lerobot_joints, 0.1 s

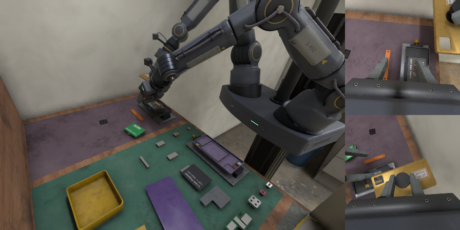R joints -5 18 -27 118 20 7 137, 489 -330 140, 56 0 -83, 0 -100 0, 32. L joints -38 69 -15 69 44 32 103, 553 -212 77, 16 -58 -80, -97 -26 0, 66. Torso joints 511. Base. Camera 736 410 423, -38 -75 -55, -91 40 9
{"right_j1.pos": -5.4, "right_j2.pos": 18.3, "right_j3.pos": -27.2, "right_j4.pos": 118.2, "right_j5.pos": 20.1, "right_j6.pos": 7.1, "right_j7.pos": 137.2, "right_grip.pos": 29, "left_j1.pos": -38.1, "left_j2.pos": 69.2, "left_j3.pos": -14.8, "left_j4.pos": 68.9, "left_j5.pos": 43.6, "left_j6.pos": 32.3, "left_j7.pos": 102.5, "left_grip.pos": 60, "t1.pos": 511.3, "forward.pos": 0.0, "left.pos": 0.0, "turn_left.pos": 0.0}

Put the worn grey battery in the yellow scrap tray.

{"right_j1.pos": -5.5, "right_j2.pos": 18.4, "right_j3.pos": -27.3, "right_j4.pos": 118.2, "right_j5.pos": 20.1, "right_j6.pos": 7.1, "right_j7.pos": 137.2, "right_grip.pos": 0, "left_j1.pos": -39.2, "left_j2.pos": 66.9, "left_j3.pos": -11.5, "left_j4.pos": 77.0, "left_j5.pos": 45.6, "left_j6.pos": 25.8, "left_j7.pos": 99.5, "left_grip.pos": 60, "t1.pos": 511.2, "forward.pos": 0.1, "left.pos": 0.0, "turn_left.pos": 0.0}
